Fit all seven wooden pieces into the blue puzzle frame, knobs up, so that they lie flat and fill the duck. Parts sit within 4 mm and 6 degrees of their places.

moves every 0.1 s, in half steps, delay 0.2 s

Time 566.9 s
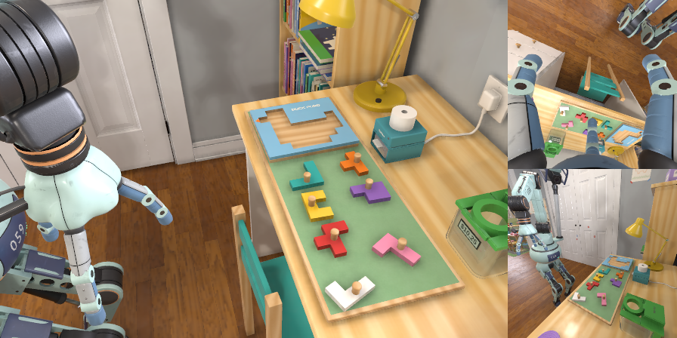C542 R452597324500600500483500599142t500418647i571541647m429541647e391490367

hold
B505499500
B516495500
B531490500
B544487499
B550485499
B550485500
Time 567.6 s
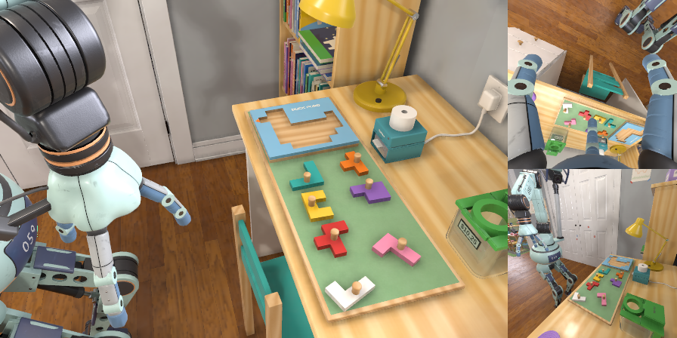C542 R461597322500600500483500599142t500418647i571541647m429541647e398490366

B542487500
B530491500
B515496500
hold
hold
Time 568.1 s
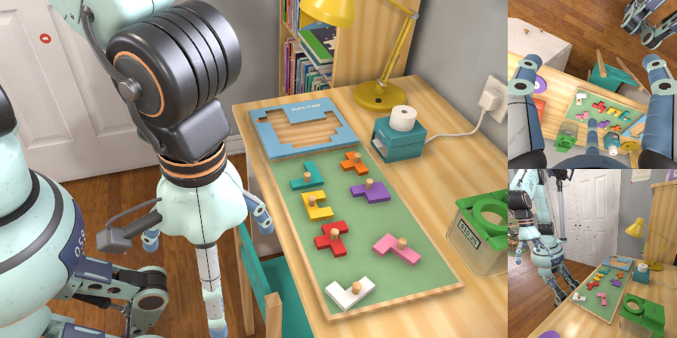C542 R485598319499600500484500599142t500418647i571541647m429541647e423490363

hold
hold
hold
hold
R500502500t500502500i498499500m502499500
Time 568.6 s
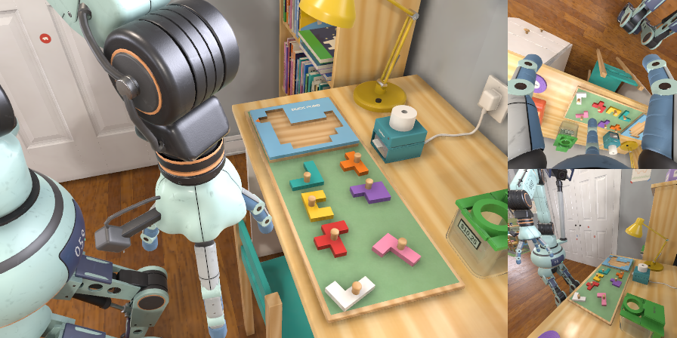C542 R484597319500600500484500599142t500418647i571541647m429541647e423490363

R504504501t500512500i490494500m510494500
R510506503i490494500m510494500
R512508504499502498500t500510499i491495499m509495499
R515512507501502497500t500507499i491495499m509495499
R518514509501502497500t500506500i490495500m510495500
R522518509501502496500t500505500i489494500m511494500
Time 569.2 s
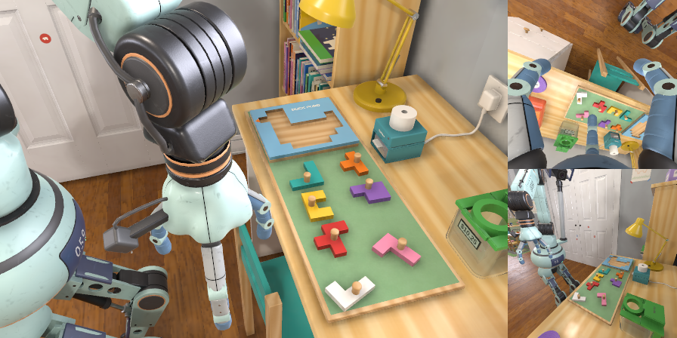C542 R486598320500600500484500599123t500430647i560534647m440534647e425490362

R527522512501502496500t500506500i489494500m511494500
R532524512501502496500t500507500i490494500m510494500
R536526513501504496500t500508500i490494500m510494500
R537528515500504494500t500509500i490494500m510494500
R537530515500504494500t500509500i490494500m510494500
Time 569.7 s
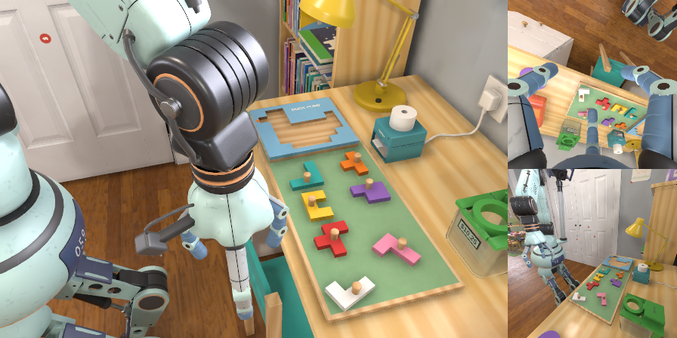C542 R493604323503600501486500599093t500440646i544526647m456526647e429492361

R537530515500504494500t500509500i490494500m510494500
R539530514502502493500t500512500i490494500m510494500
R539528516502502493500t500512500i490494500m510494500
R537530517500504494500t500512500i490494500m510494500
R537530517500504494500t500512500i496497500m504497500
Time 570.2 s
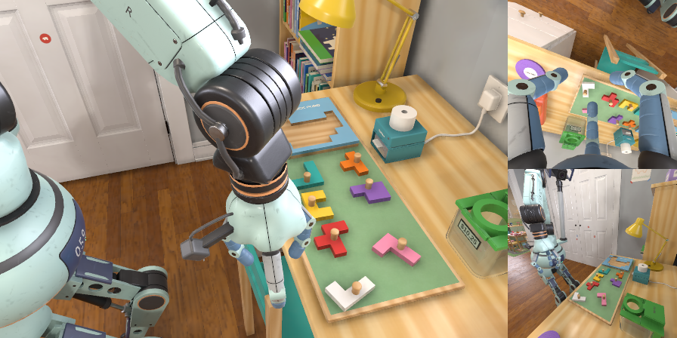C542 R503612327508600501489500599060t500455647i530517647m470517647e437497359

R539530514500504494500t500512500i496497500m504497500
R539530514500504494500t500506500i499499500m501499500
R539530514500504494500t500505498i488494496m512494496
R537528515500504494500t500504500i498500500m502500500
R537530517500504494500t500509497i490495495m510495495
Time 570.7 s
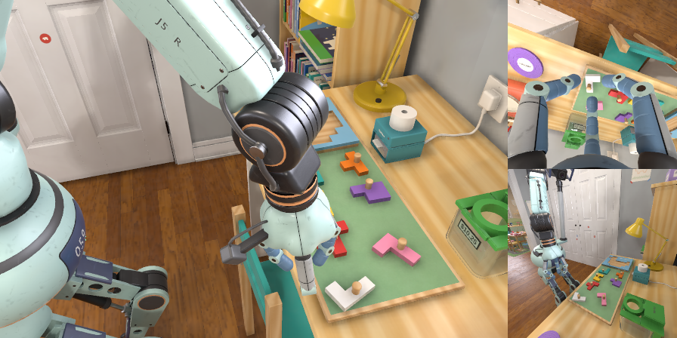C542 R514620331514599501493500600034t500473647i521512647m479512647e445502358

R539530516500502494500t500502501i504502502m496502502
R539530516501502496500
R537528515501504496500
R536526513500504494500
R532526512500504494500
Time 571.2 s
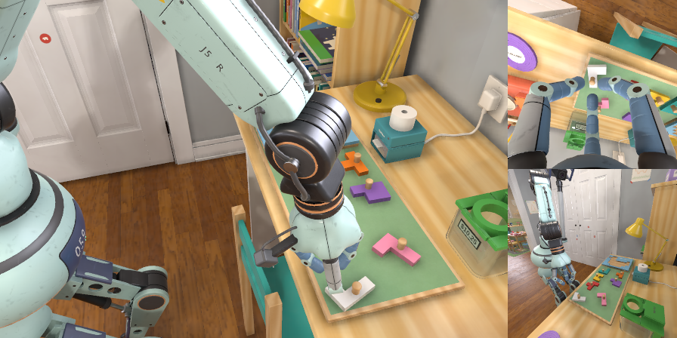C542 R525628336518598500496500600025t500478646i517510646m483510646e453508358

R527522512501504496500
R525518511501502496500
R522516509
R515516507501502496500
R512516504
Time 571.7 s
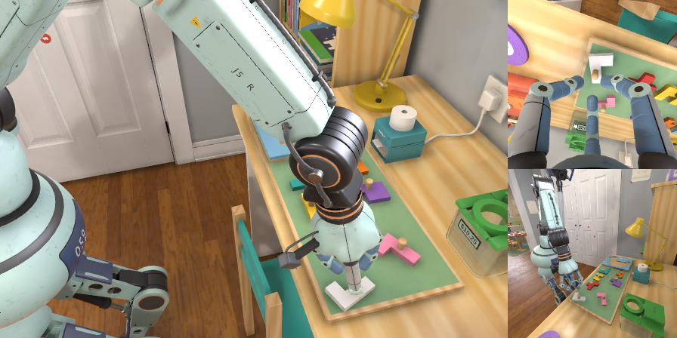C542 R533635339522597500499500600029t500477647i519511647m481511647e458514359

R509516501
R507514502
hold
hold
hold
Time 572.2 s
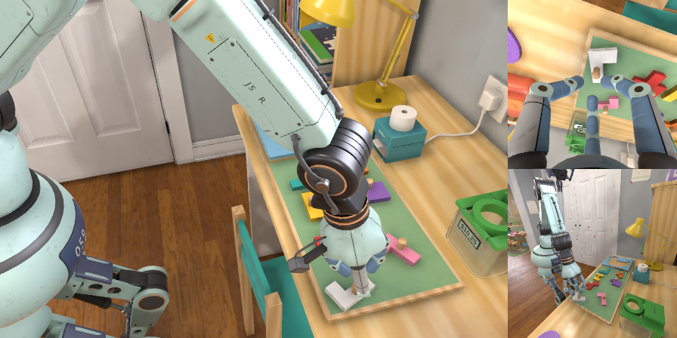C542 R537639341524597500500500600029t500477647i519511647m481511647e461517359

hold
R498518501t500505500i495497500m505497500
R498536501
R500538500t500505500i495497500m505497500
R500530500500498500500t500505500i495497499m505497499
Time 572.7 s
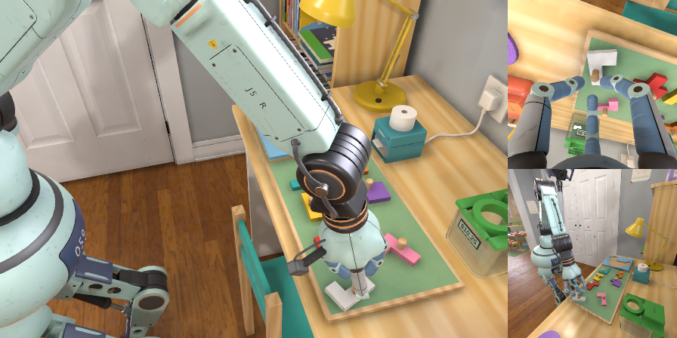C542 R536642341524597500500500600024t500480647i517510647m483510647e462518358

R500518500t500505500i495497499m505497499
Rt500505500i495497500m505497500
R500502500t500501500i499500500m501500500
Rt500506497i492495495m508495495
Rt500511493i484491489m516491489
Rt500515491i480488486m521488486
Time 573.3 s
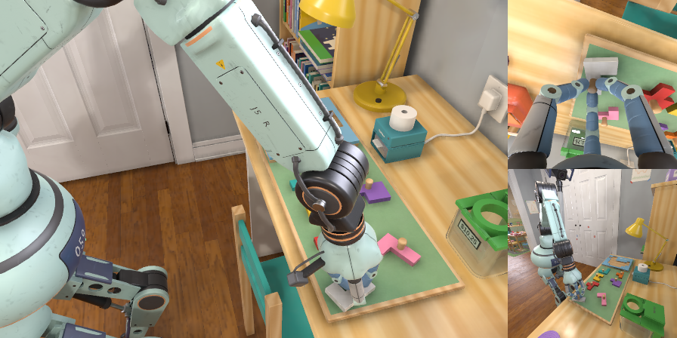C542 R536647341524597500499500600012t500486647i512507648m488507648e465522358

R500498500m520489487
R500488500
R500476500i481490488
R500464500
R501454502
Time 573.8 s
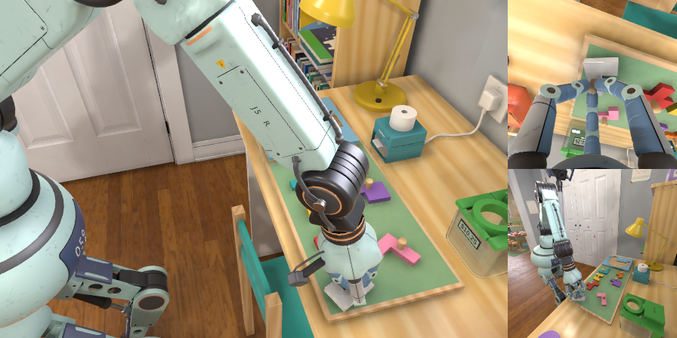C542 R536647341524597500499500600009t500487646i511506646m489506646e465522358

R499458509500498500500
R502468518500494500500
R504484537500490500500
R506494555500484500500
R507500576500478500500
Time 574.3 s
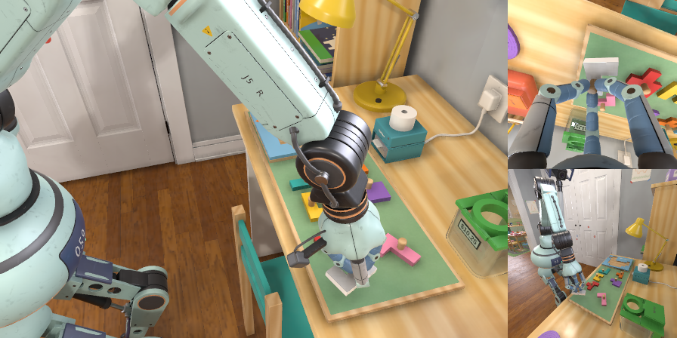C542 R536637343524597501497500600009t500487646i511506646m489506646e460516360

R506500593500472500500
R508500609500468500500
R510500621500464500500
R512500627500462500500
R512500627502462499500
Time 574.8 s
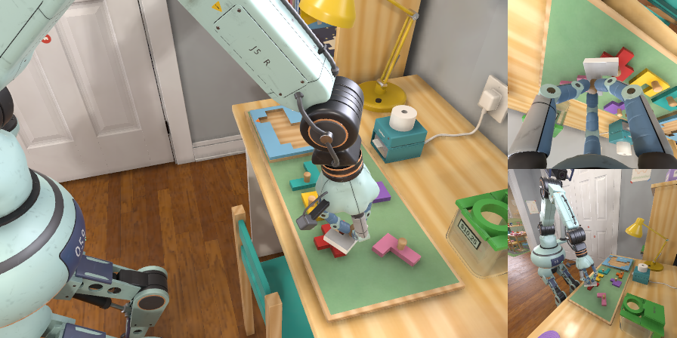C542 R538636365524597506475500597009t500487646i511506646m489506646e460515368

R510500628503464501500
R510500628500464500500
R511500625500462500500
R511500625502462499500
R509500626502464499500t500514493i480491488
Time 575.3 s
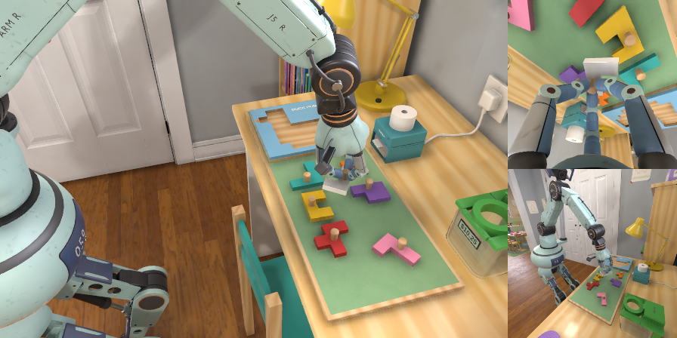C542 R540636400520597513443501582009t500487646i511506646m489506646e462518382

R510500628502464499500
R511500625502464499500
R509500619502464499500
R509500607502468499500
R508502590502474499500
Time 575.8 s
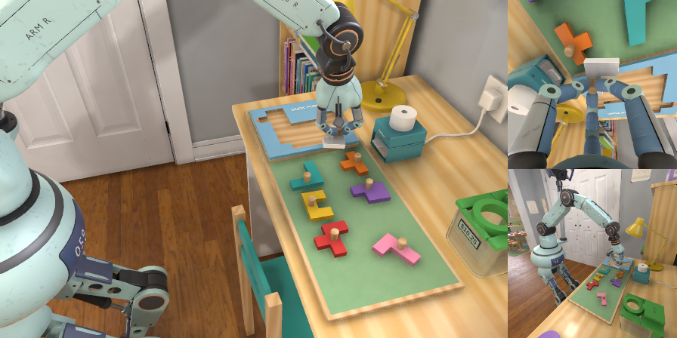C542 R543636435514597519418500558009t500488646i511506646m489506646e466528396

R506510572500478500500
R505520553500484500500
R505522532502490499500
R501518516
R500510506
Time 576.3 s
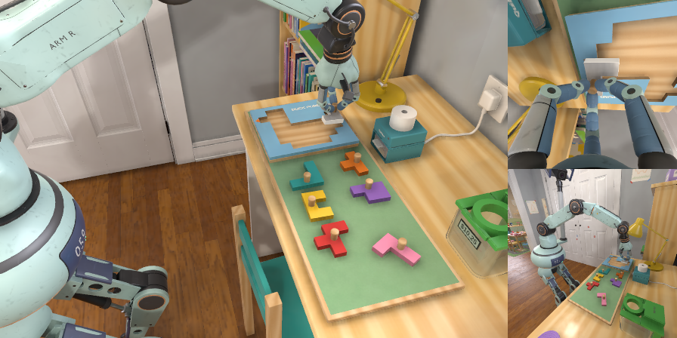C542 R544638458509597522407500537009t500488646i511506646m489506646e469541408

hold
hold
hold
R500502500501500496500
R501508502502502489500
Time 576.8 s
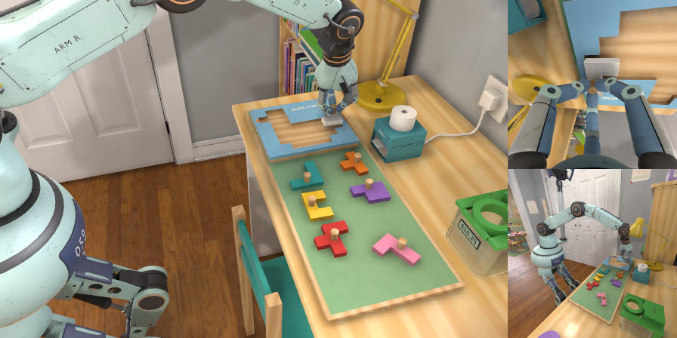C542 R544641461509597523406500535009t500488646i511506646m489506646e469543409

R501510502504504486500
R500506500503504490500
R500504500
R500506500
R500506500
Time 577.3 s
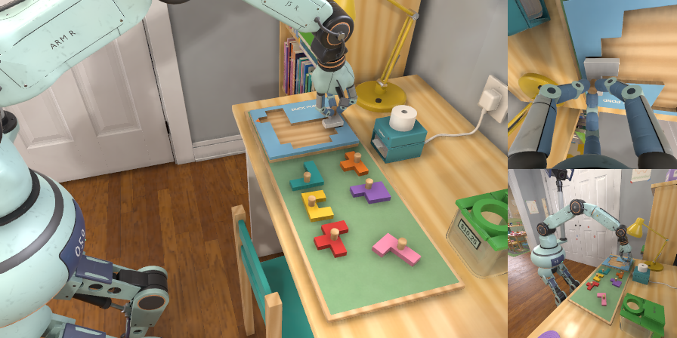C542 R544642461517595525407507537009t500488646i511506646m489506646e468540408

R500504500
R500504500t500513493m521490487
R500508500
R500508500
R500508500
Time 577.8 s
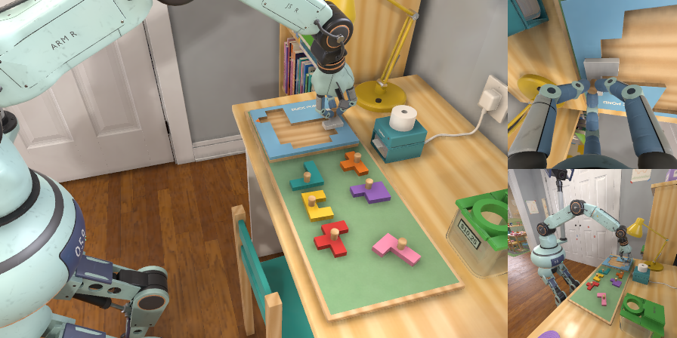C542 R544644461517595525407507537009t500488646i511506646m489506646e468540409

R500506500
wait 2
Rt500509495i486493492m515492491
R500500500t500503499i496498498m505498498
Rt500499500i501501500m499501500
R502498499t500497500i503502500m497502500
R500490500t500495500i504503500m495503500
R500482500t500491500i507504500m493504500
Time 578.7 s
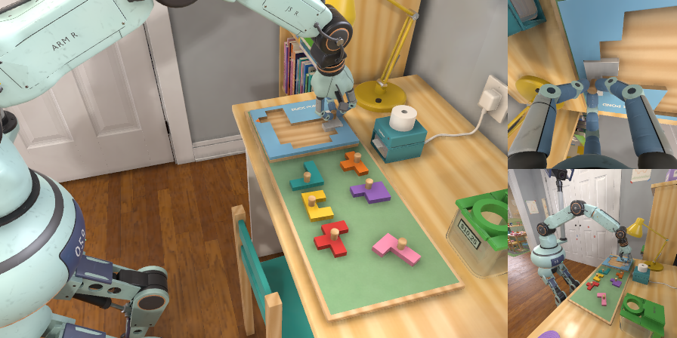C542 R544645461517595525407507537012t500486646i512507646m488507647e468541409

R501474496t500494500
R501470489499502503500m497502500
R504474469495510504500
R510486444493516504500
R514496417492522507500
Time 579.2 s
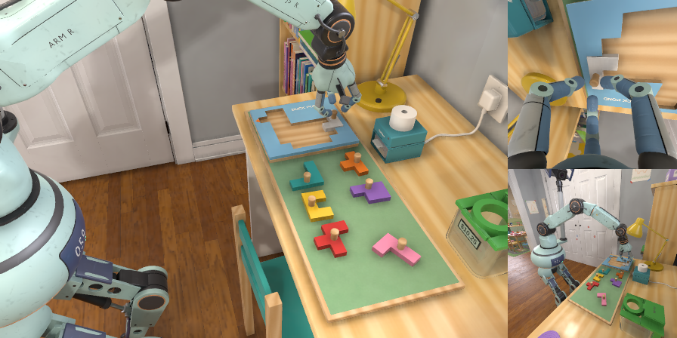C542 R545640460516596524408506538028t500478646i519511646m481511647e467538408

R518498399489528510500
R519498388487532513500
R520500385487534513500
R519500383488534515500
R520504385490532514500
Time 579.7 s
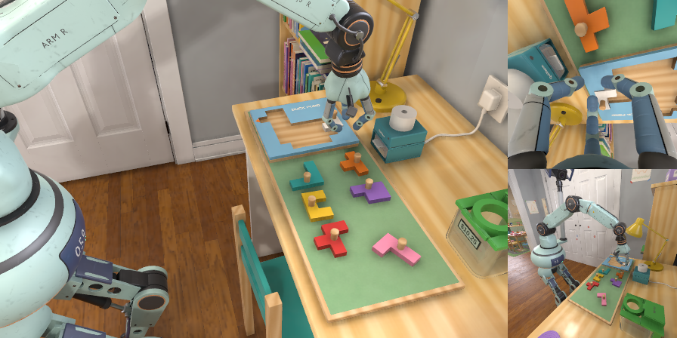C542 R549638437513598512418504557029t500478646i520511646m481511646e469535399

R519512396492528513500
R517518408494526513500
R511522433494520508500
R507520459496512506500
R502510482
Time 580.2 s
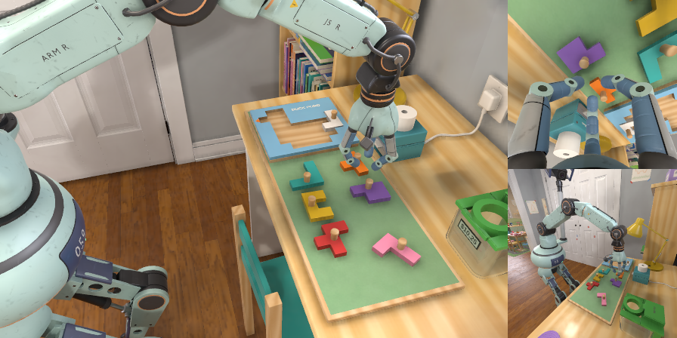C542 R554640407502600502437500578029t500478646i520511646m481511646e475541389

R501504496
hold
hold
R501512502t500504500i496498500m504497500
R499524503
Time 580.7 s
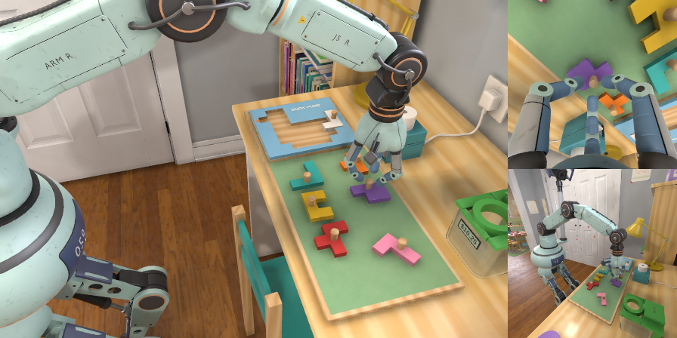C542 R555643401500600500442500581029t500478646i520511646m481511646e477544386

R499526503i496498500m504497500
R501520502t500504501i496498500m504498500
R501512502i496498500m504498500
R500506500t500504500i496497500m504498500
Rt500505500i496497500m505498500
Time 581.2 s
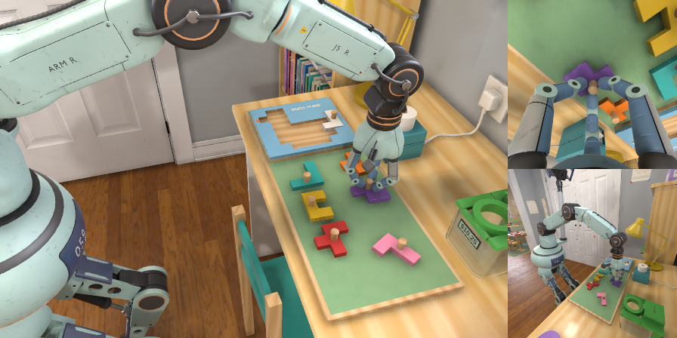C542 R555648402500600500442500581018t500483647i515509646m486508647e478547387

Rt500505500i496497500m505497500
Rt500503499i496498498m504498498
Rt500508495i488493493m511493493
R500498500t500513491i482490487m518489487
R500488500t500515491i480489486m519489486
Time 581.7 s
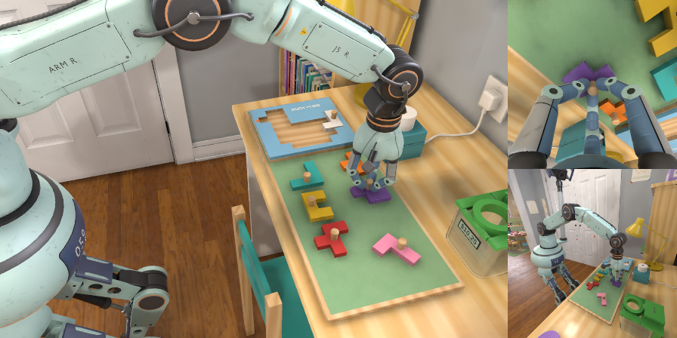C542 R555648401500600500442500581010t500487647i512507647m489506647e478547387

R500476500t500514492i481490487m518490487
R498462501i482490489
R497454503500504500500i482490488
R491458516500516500500m518491488
R477468533500534500500
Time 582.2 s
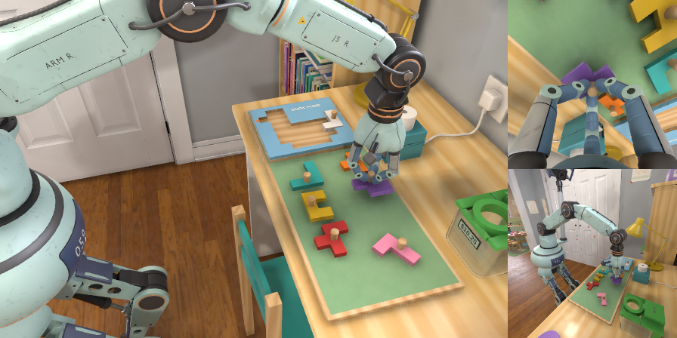C542 R555642402500600500442500581007t500488645i511506646m490505645e477544387

R459482558500560500500
R444494578500582500500
R436500592500594500500
R435500594501598502500
R434500597503602501500
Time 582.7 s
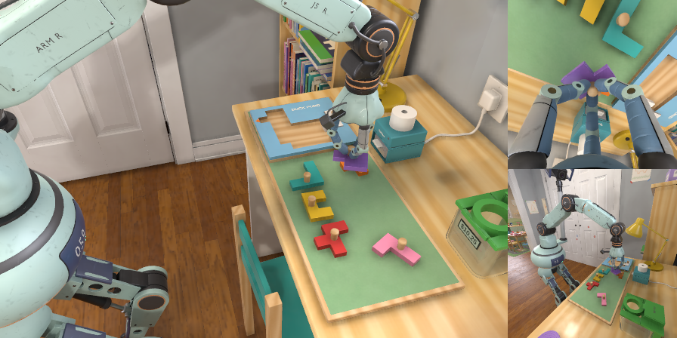C542 R544637416501600500490501600007t500488645i511506645m490505645e471534392

R433500595502600499500
R441500581500586500500
R453502567500570500500
R473514539501544502500
R489522517501520502500
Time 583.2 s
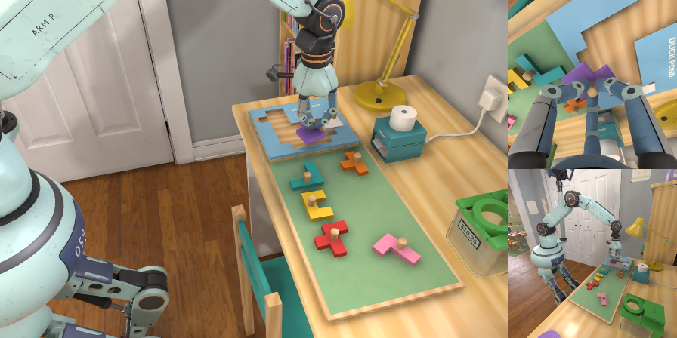C542 R527636440501600499570500572007t500488645i511506645m490505645e463527404

R498522505
R501518502
R500510500502500499500
hold
hold
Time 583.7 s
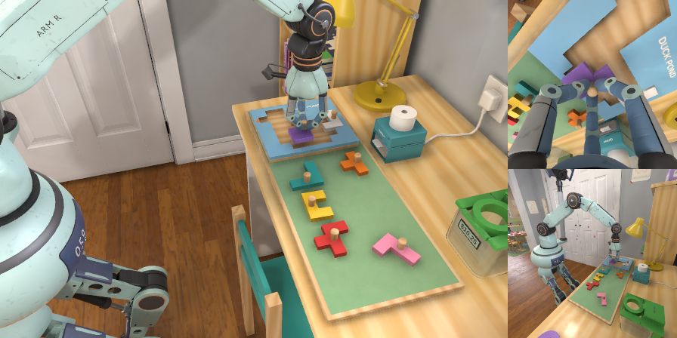C542 R524642444500600499580500561007t500488645i511506645m490505645e462529407

hold
R500504500
R500508500501500502500
R502510499
R502512499499500503500
R500510500
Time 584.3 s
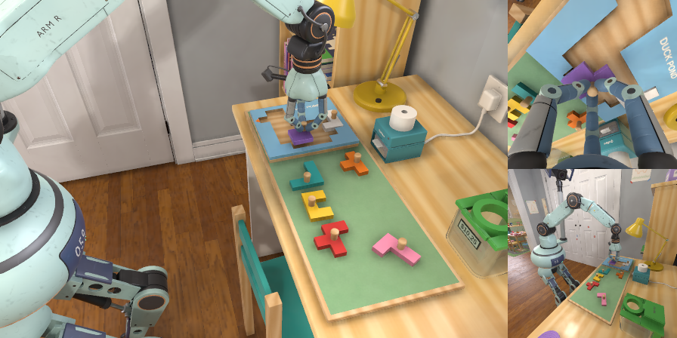C542 R524642444500600500580500561007t500488645i511506645m490505645e463530407

R500508500
R500506500
R500504500
R499506498
R499508498
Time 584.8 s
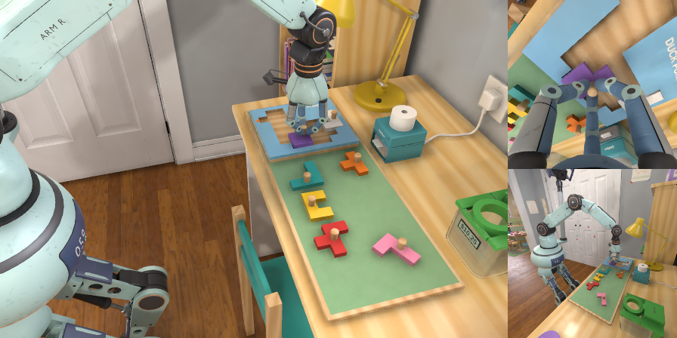C542 R524645444499600499580501561007t500488645i511506645m490505645e464532408

R499508498
R500506500
R500504500
hold
hold
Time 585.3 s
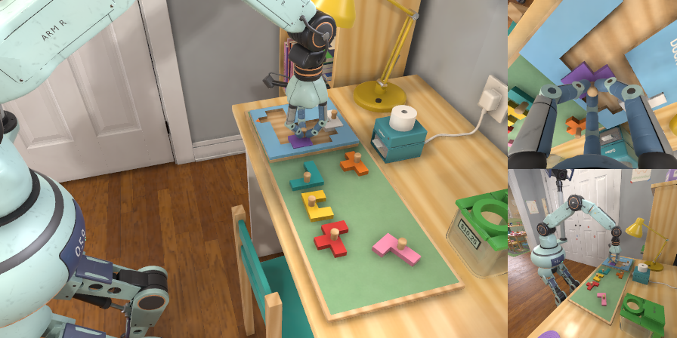C542 R524647444499600499580501561007t500488645i511506645m490505645e464533408

Rt500510495i487493492m513494493
R500500500t500503499i496498498m504498498
Rt500499500i501501500m499501500
R500498500t500497500i503501500m497501500
R500490500t500495500i504502500m495503500
R500480500t500491500i507504500m492505500
R499470498
R500462494500502500500
R499468471502510499500m498501501
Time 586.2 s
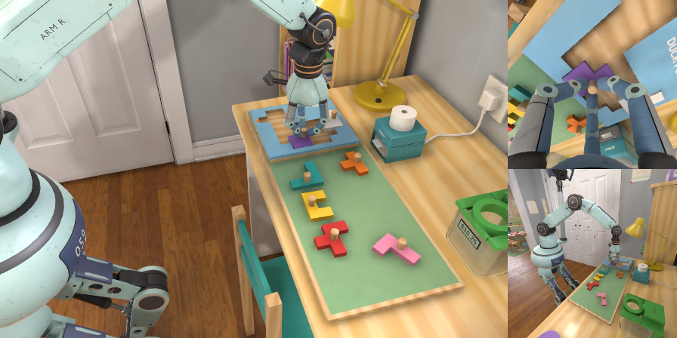C542 R524644444499600499580501561019t500482646i516509646m485508646e464532407

R497480442504518501500t500500501i500501501
R498490408504526501500
R499496384504534499500
R495500375506538498500
R495502373506538498500
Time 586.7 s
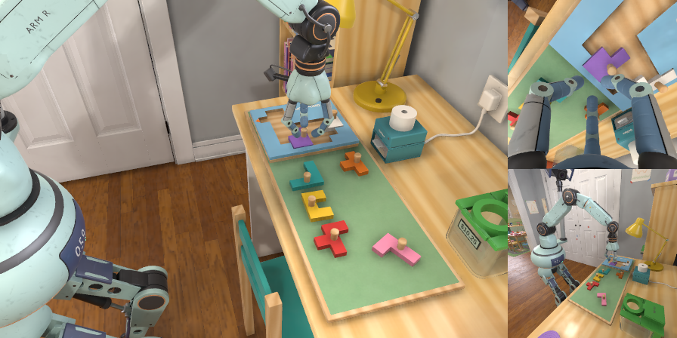C542 R524638431499600502587500550029t500478647i519512647m480511647e461523399

R495510375506536498500
R496518383504534499500
R498520414502526499500
R499518448502516499500
R498512475500508500500
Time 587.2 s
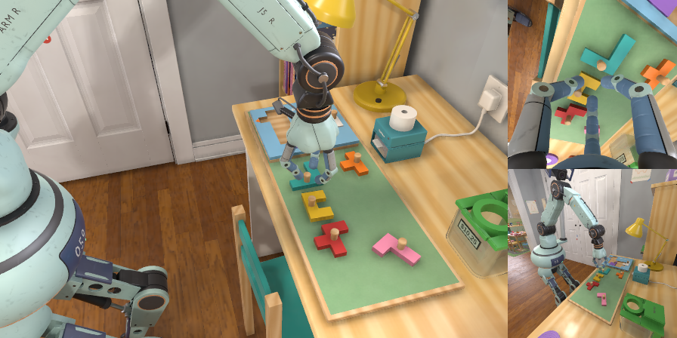C542 R523640398503600507598496517029t500478647i519512647m480511647e460516383

hold
R500500500
hold
R500502500t500506500i495497500m505497500
R500512500
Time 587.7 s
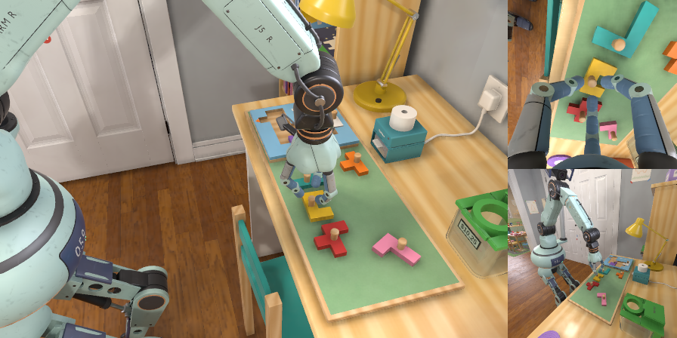C542 R523642390503600508599496509029t500478647i519512647m480511647e461516379

R502522499t500506500i495497500m505497500
R502524499t500506500i495497500m505497500
R500522500t500506500i495497500m505497500
R500514500t500506500i495497500m505497500
R500506500t500503499i496497498m504498498
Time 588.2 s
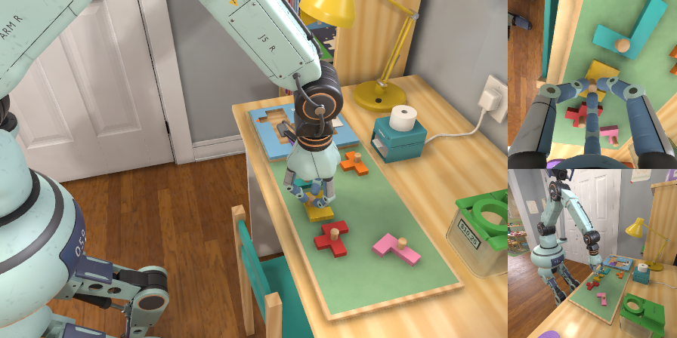C542 R523647390503600508599496509014t500486647i513508647m487508647e463519380

Rt500509494i488493492m513493492
Rt500515491i480489487m519489487
Rt500516491i479488486m521488486
Rm520489487
R500498500
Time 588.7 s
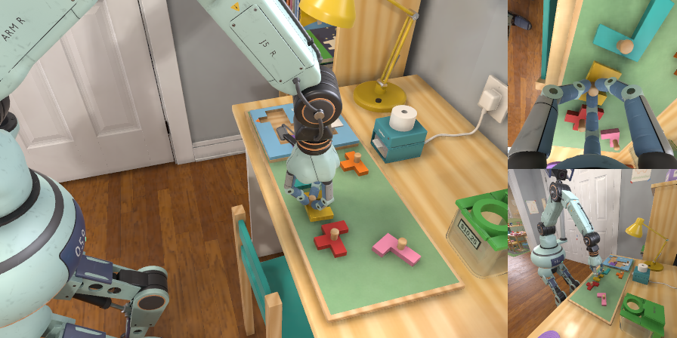C542 R523648390503600508599496510008t500490646i511506646m489506646e464520380

R500488500i480490487
R500476500t500513492
R500462500
R501456502
R503460514
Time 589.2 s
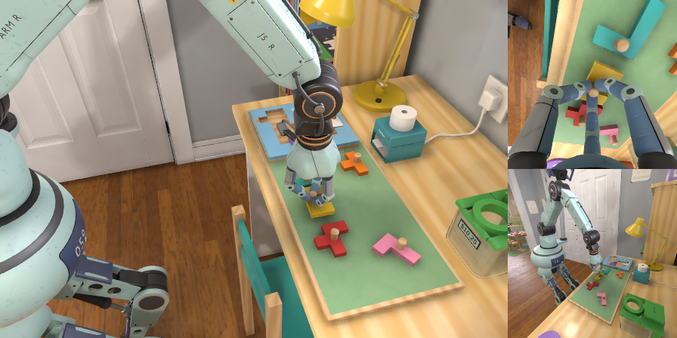C542 R523644390504600508599496509007t500490645i511506646m489506646e463518379

R505472532
R512484559502498499500
R515496586502496499500
R520500607499496498500t500513493i479490486m521490487
R520500616499496498500
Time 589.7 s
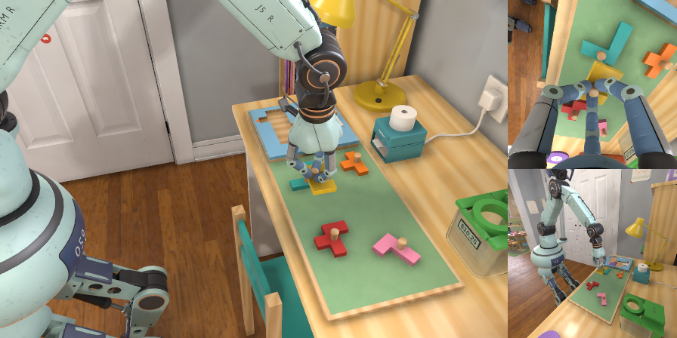C542 R525636400504600508599495510007t500490645i511506646m489506646e459515382

R522502619
R522500619502498499500
R521500617501496497500
R522500613501496497500
R518500595
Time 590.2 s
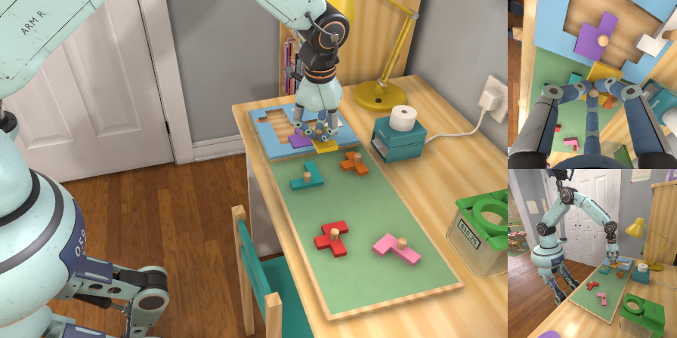C542 R530636432504600508599495513007t500490645i511506646m489506646e462523396

R513502576502498499500
R509510545
R505520520501498497500
R502522506
R500518500
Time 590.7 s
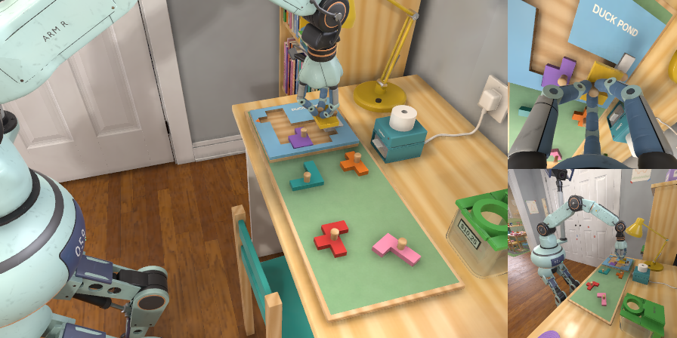C542 R534638452505600508599494515007t500490645i511506646m489506646e465534408

R500510500
R500504500
hold
hold
hold
R500504500494502500500
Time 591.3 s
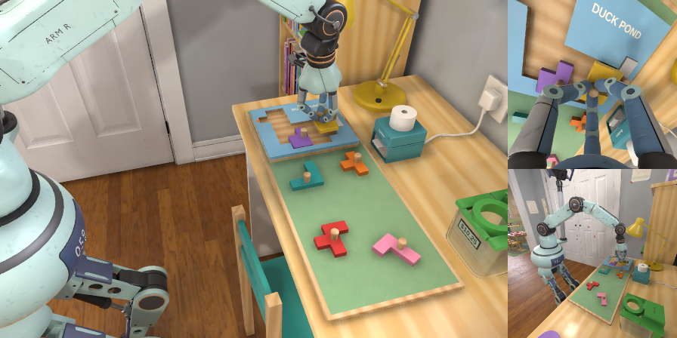C542 R534642453506599508598493516007t500490645i511506646m489506646e465536409

R499508503487502500500t500512494i478491486m521490486
R499508503490502501500
R500506500
R499504498
R500506500
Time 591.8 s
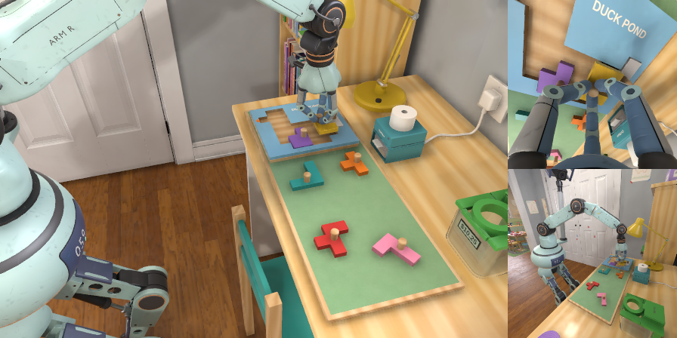C542 R534643453505600502599495515007t500490646i510507646m489506646e466538411

R500508500
R500510500
R500510500
R503510501
R503508501
